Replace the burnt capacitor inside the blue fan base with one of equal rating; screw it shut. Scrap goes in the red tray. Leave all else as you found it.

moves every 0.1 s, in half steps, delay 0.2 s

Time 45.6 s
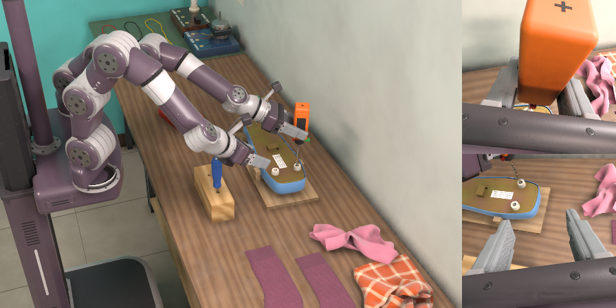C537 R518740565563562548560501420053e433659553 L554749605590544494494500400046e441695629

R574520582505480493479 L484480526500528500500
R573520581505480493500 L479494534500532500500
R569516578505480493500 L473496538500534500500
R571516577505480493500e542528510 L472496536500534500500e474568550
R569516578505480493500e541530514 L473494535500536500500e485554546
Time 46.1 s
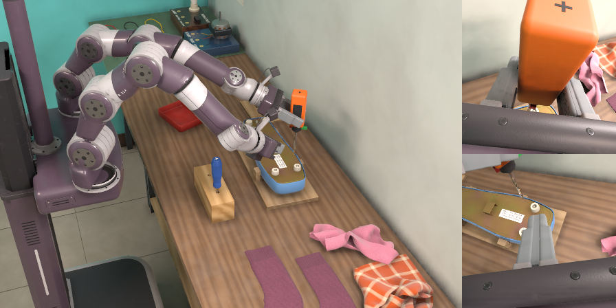C537 R535745583556558559572501431000e451668555 L552742610588543479477500403046e436694637

R557516579506484495500e561554528 L473496535500536500500e496532544
R538510578506488495500e542542530 L475492536501536498500e507512542
R514504574e520524534 L472494536500536500500e513506541
R498496565e506508533 L473490535498534499500e518500540
R493496541e501504523 L480494525498522499500
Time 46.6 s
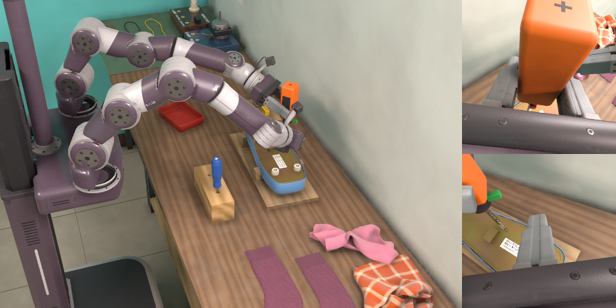C537 R550749601548554569582500442000e466680562 L546741618578544456451500413046e432704648

R496496517e501502508 L490496510500510500500
R496498502500500500500e503504502 L497496500
Re503504502
hold
hold
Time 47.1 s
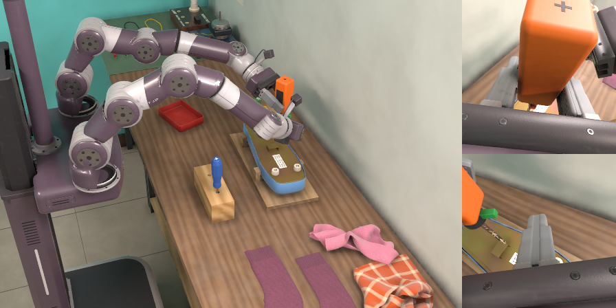C537 R551749612548553570582500443000e466681566 L542740623568544441434500424046e434704654

hold
hold
hold
R496496502
hold
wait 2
